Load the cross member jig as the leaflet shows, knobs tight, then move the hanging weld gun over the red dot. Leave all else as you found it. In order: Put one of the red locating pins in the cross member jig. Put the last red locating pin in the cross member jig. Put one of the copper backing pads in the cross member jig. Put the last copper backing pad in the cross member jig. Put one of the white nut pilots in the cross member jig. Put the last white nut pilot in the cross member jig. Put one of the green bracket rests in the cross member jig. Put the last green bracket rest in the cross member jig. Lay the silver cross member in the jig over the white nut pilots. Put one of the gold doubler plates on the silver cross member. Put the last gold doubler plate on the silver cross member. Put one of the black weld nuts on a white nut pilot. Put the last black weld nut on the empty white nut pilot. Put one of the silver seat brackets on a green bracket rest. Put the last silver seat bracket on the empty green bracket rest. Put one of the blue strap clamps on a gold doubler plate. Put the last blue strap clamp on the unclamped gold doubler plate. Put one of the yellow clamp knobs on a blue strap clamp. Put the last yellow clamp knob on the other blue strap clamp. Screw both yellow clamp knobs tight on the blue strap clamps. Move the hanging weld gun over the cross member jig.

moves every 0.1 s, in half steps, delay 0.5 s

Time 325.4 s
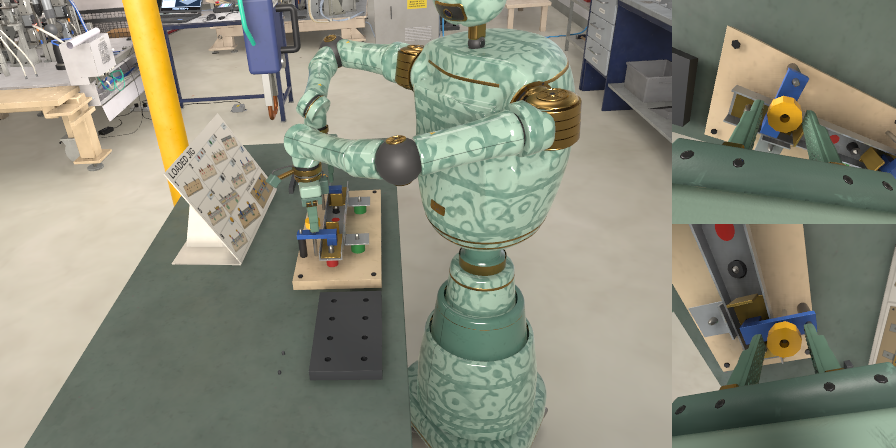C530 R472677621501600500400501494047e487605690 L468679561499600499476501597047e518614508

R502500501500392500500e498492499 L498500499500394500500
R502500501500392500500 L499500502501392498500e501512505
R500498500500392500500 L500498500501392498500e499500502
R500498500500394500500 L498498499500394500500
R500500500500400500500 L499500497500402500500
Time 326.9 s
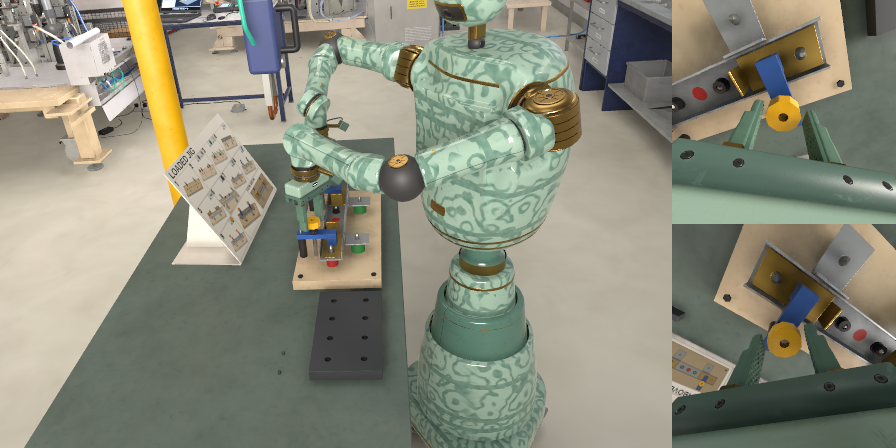C530 R472677621501600500567499426043e487602690 L467678561499600499439499421047e519624510

R501500498502588501500 L500500500499586502500
R501500498500604500500e498500499 L501500498499604502500
R501500498500608500500 L503500499499608502500
R500500500500608500500 L503500499499608502500
R500500500500608500500 L503500499499608502500
R500500500500608500500 L503500499499608502500
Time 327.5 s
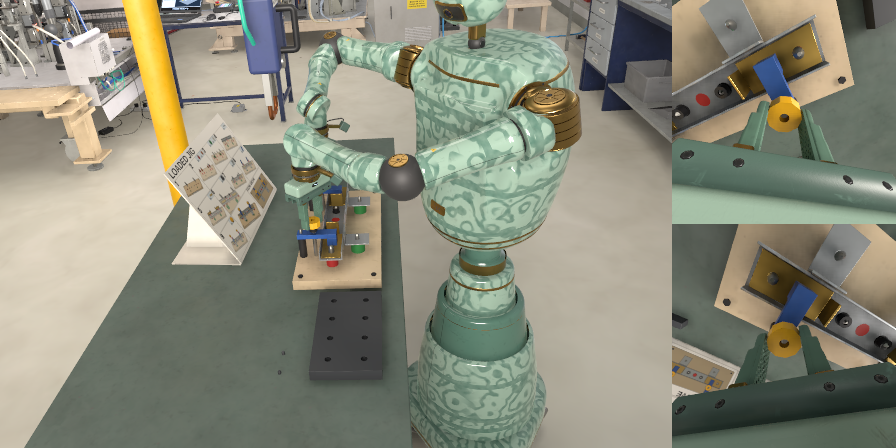C530 R472677621501600500555499417036e487603690 L467678561499600500427499431035e519623510

R500500500500608500500 L503500499499608502500
R500500500500608500500 L503500499499608502500
R500500500500608500500e501500503 L503500499499608502500
R500500500500608500500 L503500499499608502500
R500500500500608500500 L501500498500608500500
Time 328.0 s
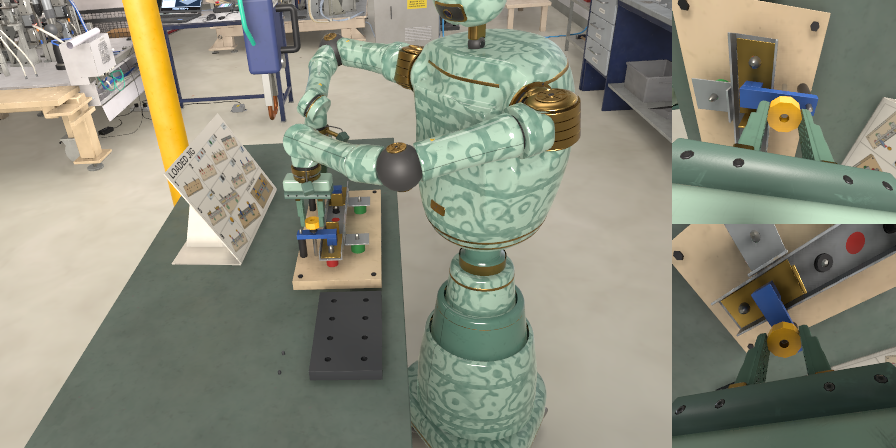C530 R472677621501600500458500409036e487604689 L468679561500600500403500526035e518617509

R500500500500608500500 L501500498500610500500
R500500500500608500500 L501500498500608500500
R502500501498608499500 L501500498500608500500
R502500501498608499500e502496501 L501500498500608500500
R502500501500608500500 L501500498500608500500
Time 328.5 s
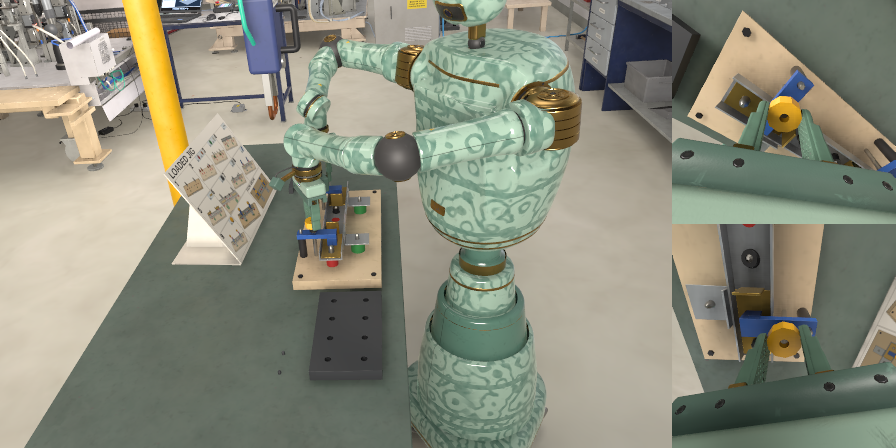C530 R472677621501600500401501490036e487605690 L468679561499600499473501596035e517612509

R502500501500608500500 L501500498499606502500
R502500501498608499500 L500500500500608500500e502494501
R502500501500606500500 L500500500500608500500
R502500501500608500500 L500500500500608500500
R502500501500608500500 L500500500500606500500
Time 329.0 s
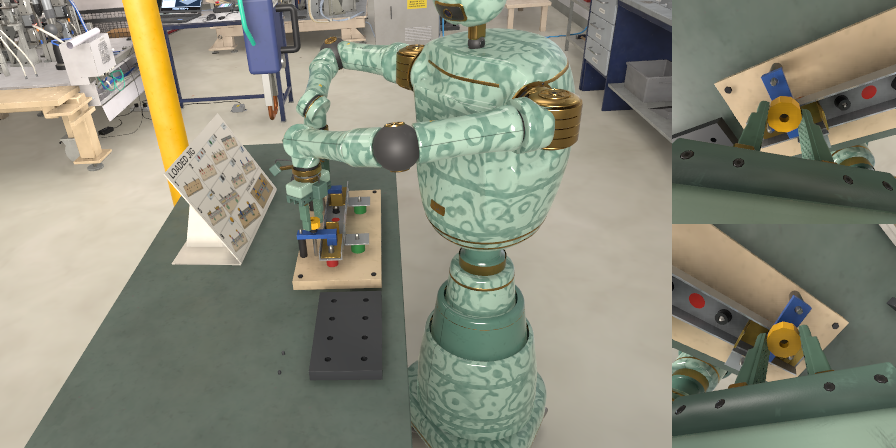C530 R472677621501600500441500581036e487606690 L468679560500600499569501572035e517607510

R502500501500608500500 L502500501502608501500
R502500501500608500500 L501500503500608500500
R502500501500608500500 L501500503500610500500
R502500501500608500500 L501500503502608501500
R502500501500608500500 L501500503500606500500
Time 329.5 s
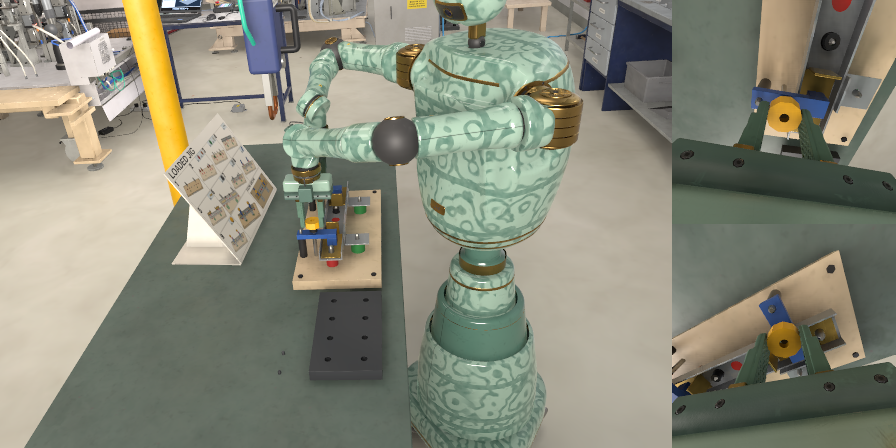C530 R472677621501600500539500592036e488607690 L467679560499600498597500478035e517604511

R502500501500602500500e501498503 L501500503500602500500
R500500500500562500500 L502500501500564500500
R500500500500520500500 L502500501
hold
hold
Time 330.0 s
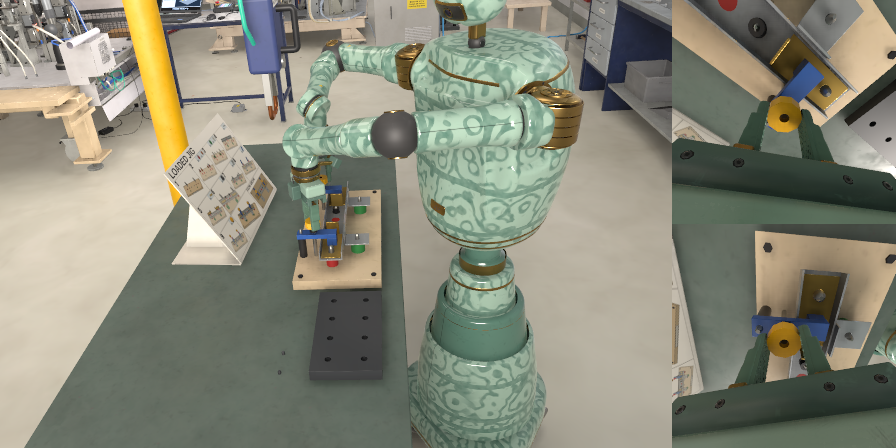C530 R472677621501600500599499514036e488609691 L467679560499600499531499405035e517602512

R500500500499500502512 L502500501500500500512
hold
hold
hold
R502498501500492500500 L500500500500492500500
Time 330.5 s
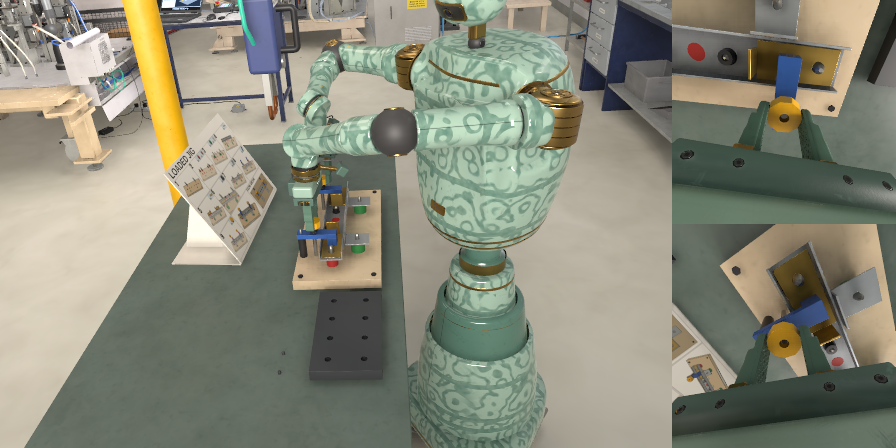C530 R472677621501600500594499465036e488609691 L467679561499600499482499402035e517601512

R502498501500454500500 L501500498500454500500
R500500500500414500500 L501498498500414500500
R500500500500394500500 L501498498500396500500e502510492
R501498498502392501500 L501500498500392500500
R501498498502392501500 L501500498500390500500
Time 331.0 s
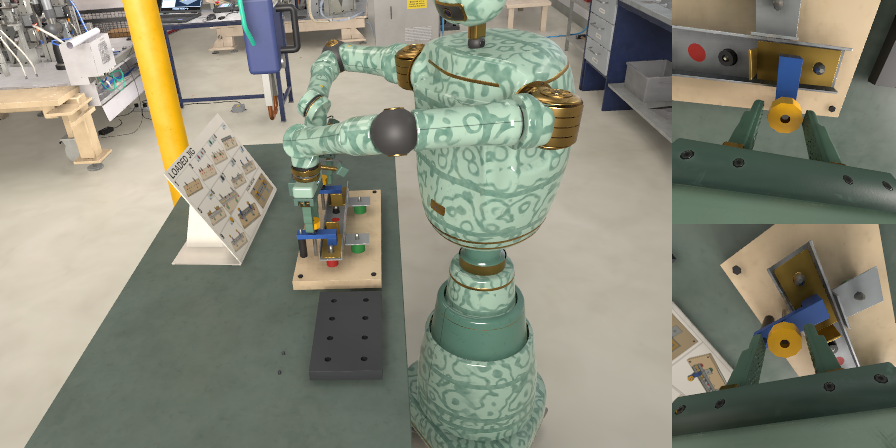C530 R472677621500600500594500465048e488609691 L467679561499600499482499402047e517601512

R500500500500392500500 L501498498500392500500
R500500500500392500500 L503498499500392500500
R500498500500392500500e497490498 L503500499500392500500
R501498498500392500500 L503500499500392500500
R501498498500392500500 L503498499500392500500
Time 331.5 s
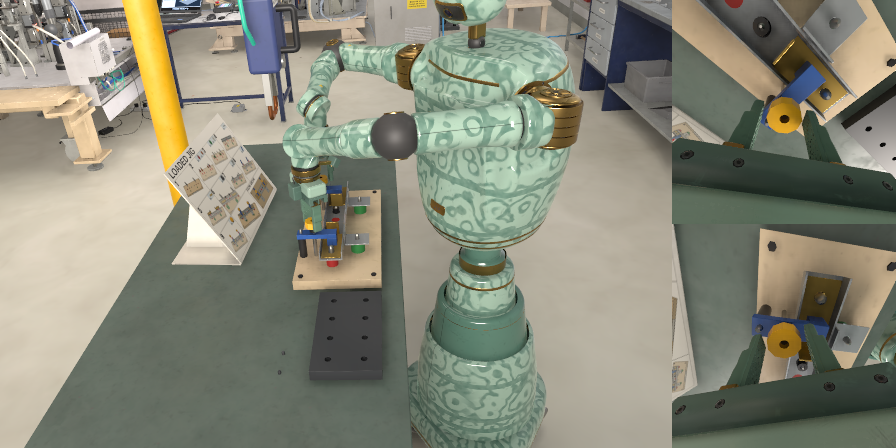C530 R472677621500600500592500539048e488608691 L467679560499600499554499416047e517603512

R503500499500394500500 L502498501500394500500e500518496
R500500500499394502500 L502500501499394502500
R500500500499392502500 L502500501500392500500
R503498499500392500500 L503498502500392500500
R503498499500394500500e496490495 L502500501500394500500
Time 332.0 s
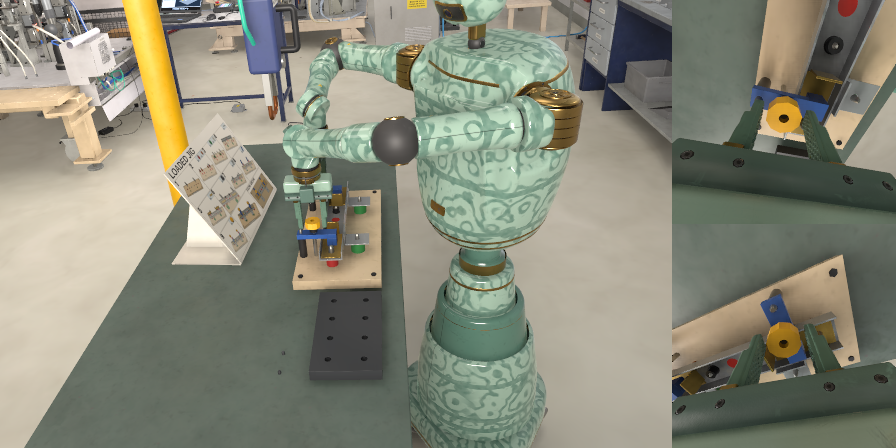C530 R472677621501600500512500599048e488607690 L468679560500600499600500505047e517605510

R500498500500392500500 L502500501500392500500
R500500500500392500500 L502500501500392500500
R503500499500394500500 L501500503500394500500
R503498499499392502500 L500500500500392500500
R502498501500392500500 L500498500500392500500
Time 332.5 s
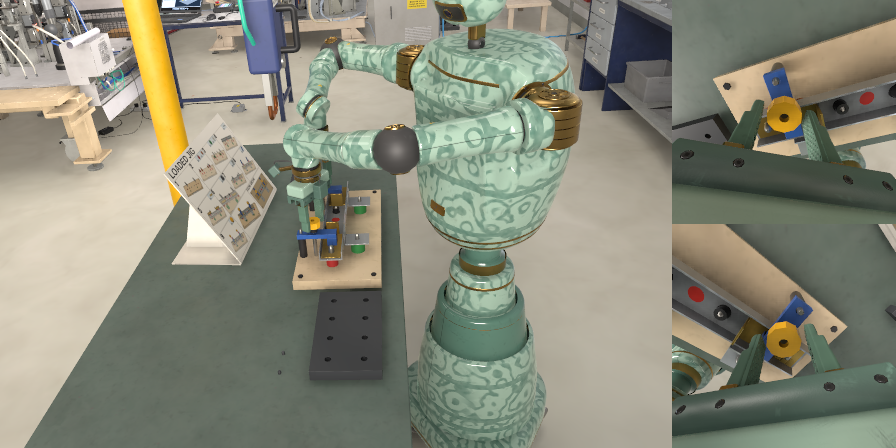C530 R472677621501600500421501561048e487606690 L468679560500600499547501588047e517609509

R502500501500394500500 L500498500500394500500e502520501
R502500501500394500500 L499500502500394500500
R502500501500392500500e496488495 L499500502501392498500
R500500500500392500500 L500498500501394498500
R500498500499392502500 L498500499500394500500
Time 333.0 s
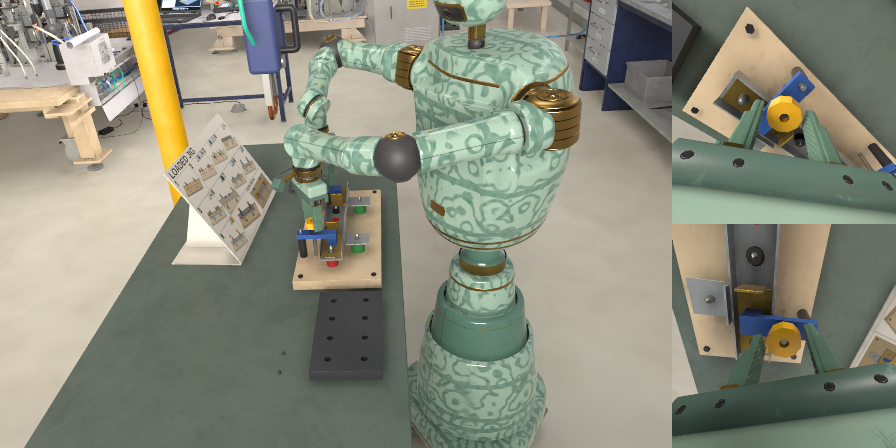C530 R472677621501600500407500463048e487605690 L468679561499600499447500585047e518613509

R502498501502394501500 L498500499500394500500
R502498501502394501500 L500500500500392500500e504526505
R500500500500400500500 L499500497500400500500
R500500500500438500500 L501500498500438500500
R502500501500478500500
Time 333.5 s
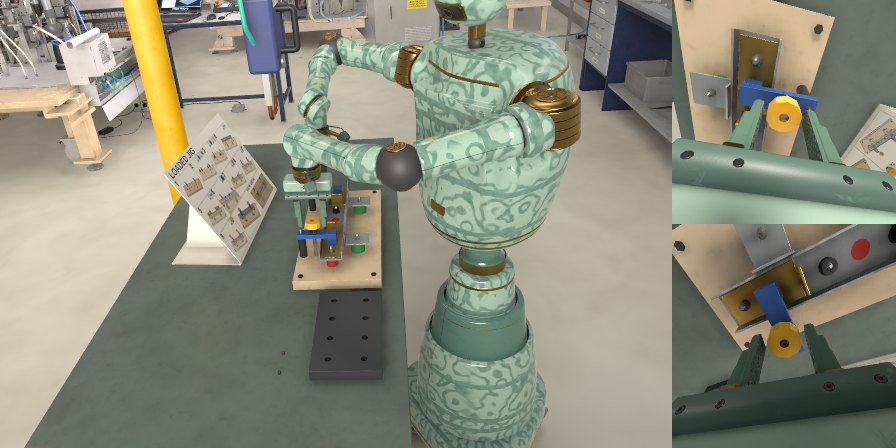C530 R472677621501600500485500401048e487603689 L468679561499600500400499498047e518618509

L500498500500498500500
hold
R500498500500502500460 L500498500500500500460
R501498498500502500460 L500500500500500500460
R501498498500500500460 L501500498500500500462
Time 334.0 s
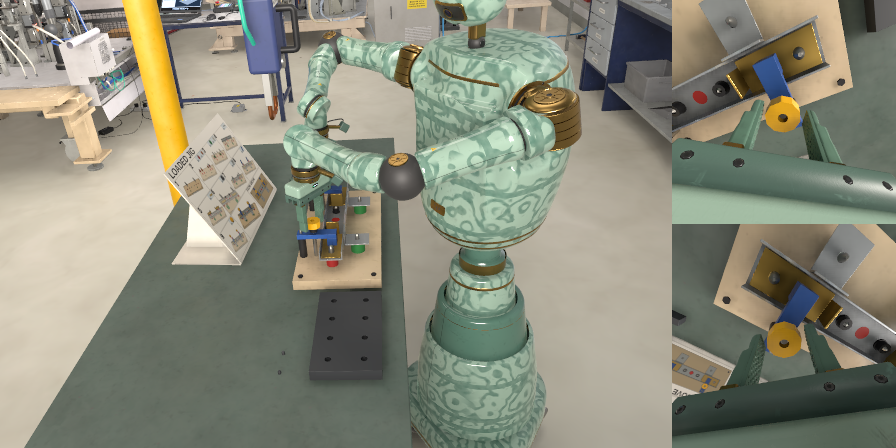C530 R472677621501600500566500425048e487602689 L467679561499600499438499422047e519624510

R500500500500500500490
R500500500500508500490 L499500497499508502500
R500500500500546500490 L501500498499546502500
R501500498500586500500 L501500498500588500500
R501500498500604500500 L501500498497606501500
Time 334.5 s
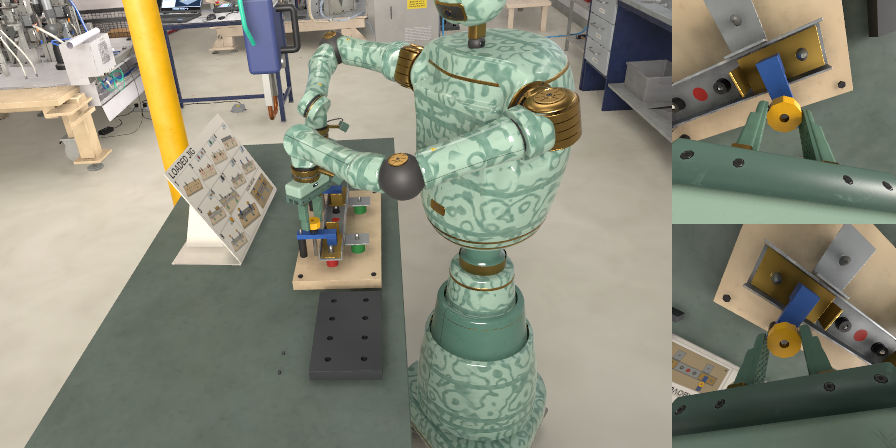C530 R472677621501600500567500426037e487602689 L467679561499600499439499421037e519623510

R500500500500606500500e498498499 L503500499499608502500
R500500500500608500500 L503500499499610502500
R500500500500608500500 L503500499499608502500
R500500500500608500500 L503500499499608502500
R500500500500608500500 L503500499499610502500
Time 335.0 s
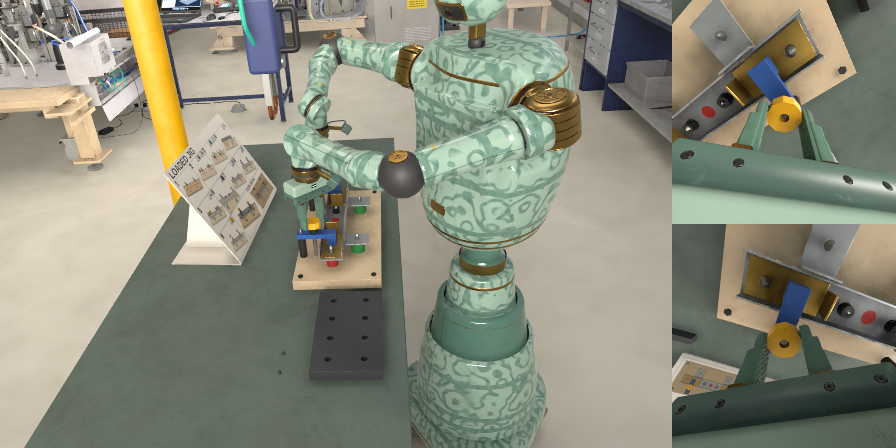C530 R472677621500600500538500407037e487603689 L467679561499600500416499446037e519621509

R500500500500608500500 L503500499499608502500
R500500500500608500500 L503500499499608502500
R500500500498608499500 L503500499501610503500e499490497
R500500500498608499500 L501500498501608503500
R499500502500608500500 L501500498501608503500
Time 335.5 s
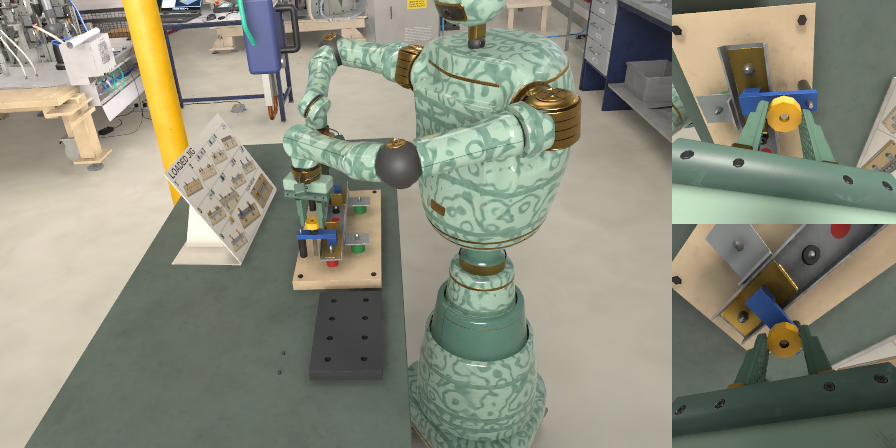C530 R472677621500600500440501420037e487604689 L468679561500600500411500545037e518615509

R501500503500608500500e502502501 L501500498502608501500
R501500503500610500500 L501500498500608500500
R501500503500608500500 L501500498500606500500
R502500501500606500500 L501500498500608500500
R502500501500606500500 L501500498500608500500
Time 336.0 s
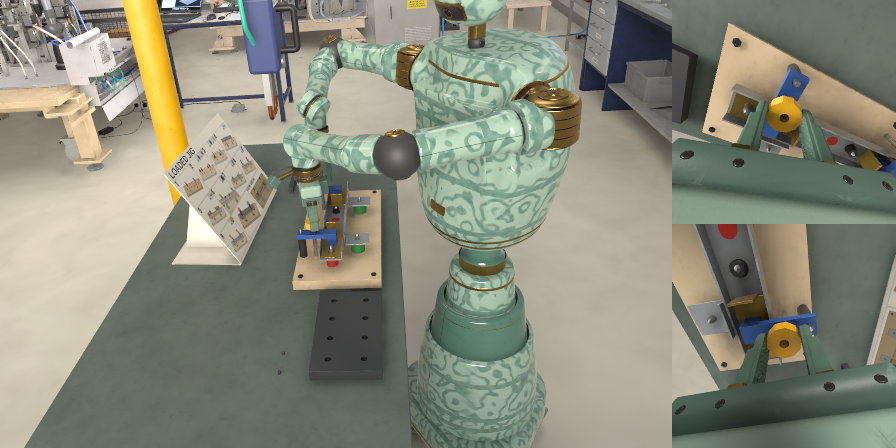C530 R472677620501600500401501511037e487606690 L468679561500600499494501600037e517611509

R502500501500608500500 L500500500500608500500
R502500501498608499500e502498501 L500500500500608500500
R502500501498608499500 L500500500500608500500
R502500501498608499500 L502500501500608500500
R502500501498608499500 L502500501500608500500
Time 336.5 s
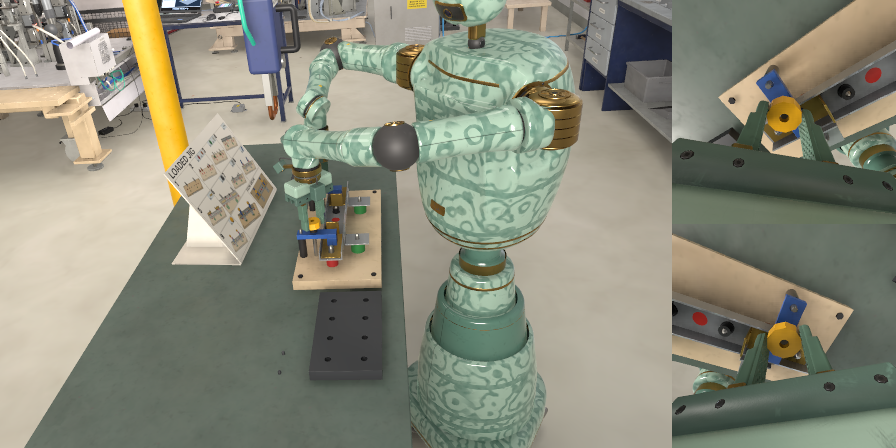C530 R472677621500600500459500591037e487607690 L468679560499600499583501556037e517607510

R502498501500608500500 L502500501500608500500
R502498501500608500500 L501500503500608500500
R502498501500608500500 L501500503500608500500
R502498501500608500500 L501500503502608501500
R502498501500600500500e500500500 L501500503502600501500
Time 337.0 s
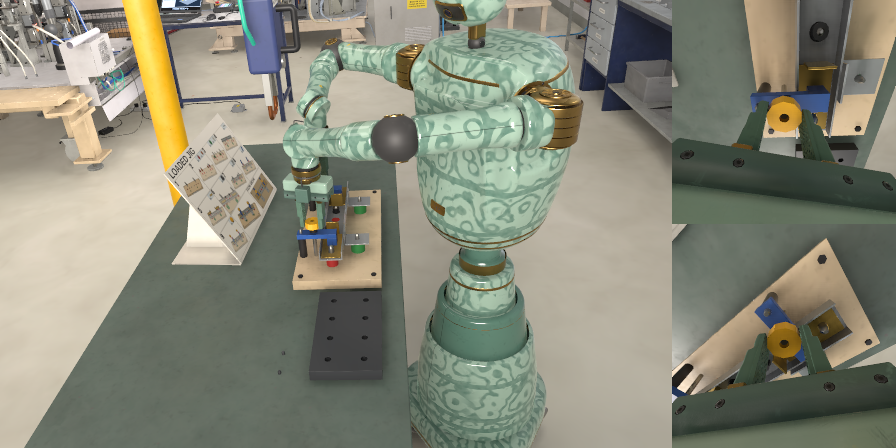C530 R472677621500600500557500582037e488608690 L467679560499600498591500458037e517604511

R500498500500562500500 L502500501500560500500
L502500501500520500500
R500498500
hold
R500498500500500500511 L502500501502500501510
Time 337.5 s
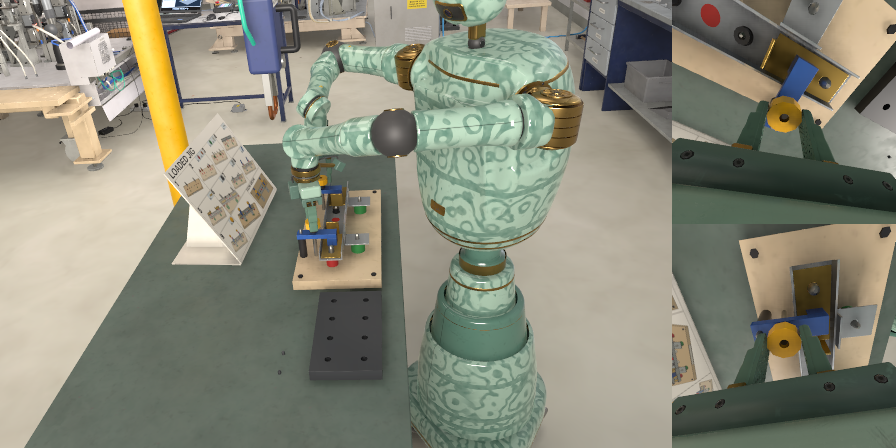C530 R472677621501600500600499492037e488609691 L467679560499600499509499400037e517601512

hold
hold
hold
R502500501500492500500 L500500500500492500500
R502500501500454500500 L501500498500454500500
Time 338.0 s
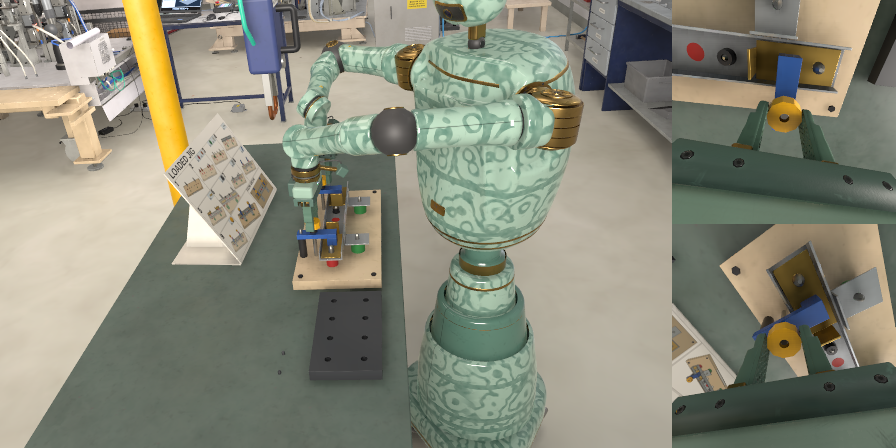C530 R472677621501600500594499465037e488609691 L467679560499600499482499402037e517601513

R500500500500412500500 L501498498500414500500e501508494
R501500498500396500500 L501498498500396500500
R501500498500392500500 L501500498500392500500
R500498500500392500500 L501500498500392500500
R500498500499394502500e500492500 L503498499500392500500
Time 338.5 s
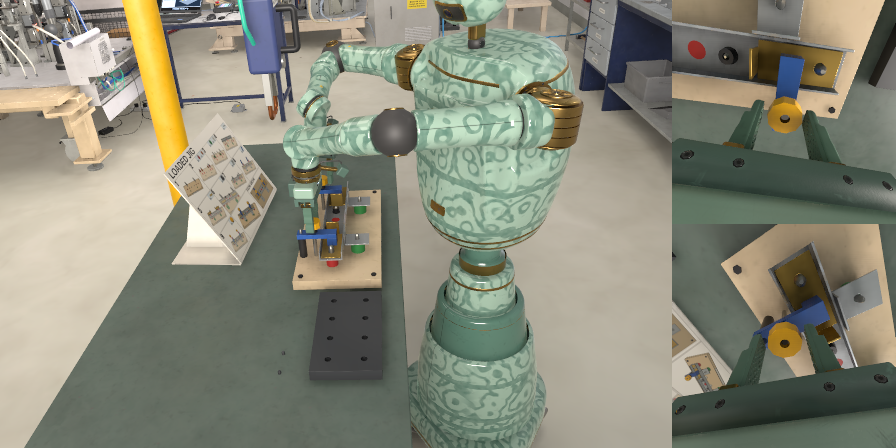C530 R472677621501600500596499473048e488609691 L467679561499600499490499401047e517601512

R500500500499394502500 L504498498501392498500
R501498498500392500500 L503500499500394500500
R501498498500392500500 L503500499500394500500e502514492
R500500500500394500500 L503500499500392500500
R502500501500392500500 L502498501500392500500
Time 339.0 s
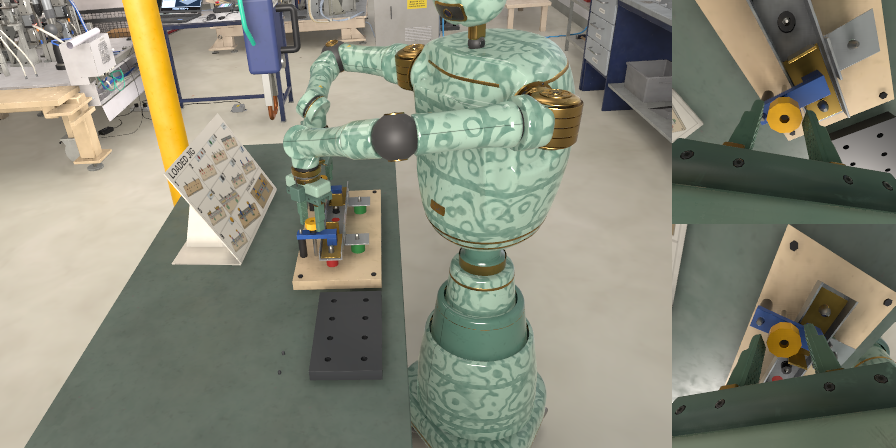C530 R472677621501600500575499566048e488609691 L467679560499600498578500438047e517603511

R503498499500392500500e497492498 L503498502500392500500
R501498498499394502500 L502500501500394500500
R501500498499392502500 L502500501500392500500
R502500501500392500500 L502498501500392500500
R502498501502392501500 L502500501500392500500
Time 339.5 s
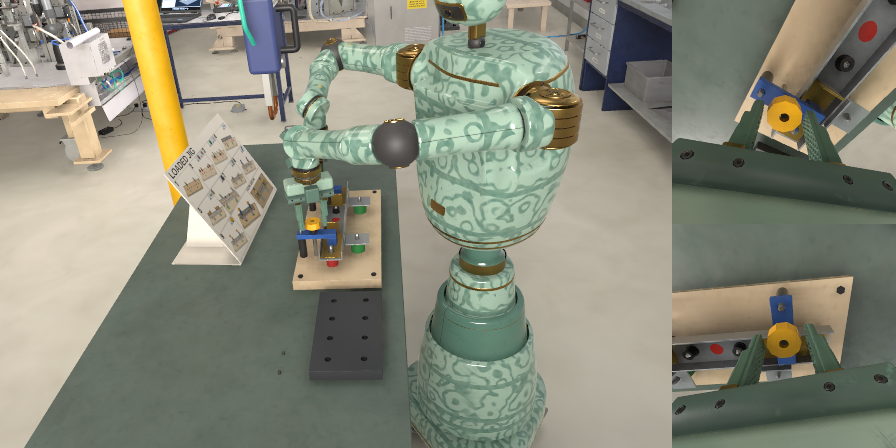C530 R472678621501600500482501598048e488607690 L468679560499600498593501536047e517606510

R501498498500392500500e498490496 L502500501500392500500e502522497
R501500498500392500500 L499498502500392500500
R502500501500394500500 L499500502500394500500
R502500501500394500500 L501500503500394500500
R502498501500394500500 L500500500500394500500
